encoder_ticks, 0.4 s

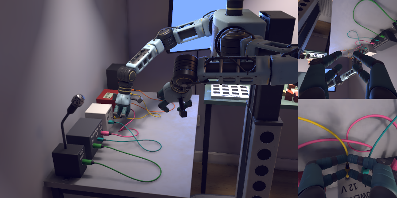R joints 72 18 -101 73 76 -55 -26, 524 -26 41, 13 20 -97, 7 98 21, 0, tips 19 -6 108, 19 6 108, -19 9 107, -19 -9 107. L joints 83 128 -86 136 132 -72 -166, 270 315 294, 17 -65 -74, 97 25 0, 25, tips 19 21 131, 19 -20 131, -19 -20 131, -19 21 131. Torso joints 752. Base. Camera 240 1222 717, 11 -91 -41, -99 -11 -2
2863,2258,896,2880,2918,1419,1752,0,19,-6,108,19,6,108,-19,9,107,-19,-9,107,2996,3502,1065,3592,3552,1233,163,25,19,21,131,19,-20,131,-19,-20,131,-19,21,131,752,0,0,2048

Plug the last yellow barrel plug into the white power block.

2861,2248,902,2853,2927,1419,1731,0,19,1,103,19,-3,101,-19,1,101,-19,-2,101,2995,3500,1066,3591,3552,1234,164,26,19,21,131,19,-20,131,-19,-20,131,-19,22,131,752,0,0,2048
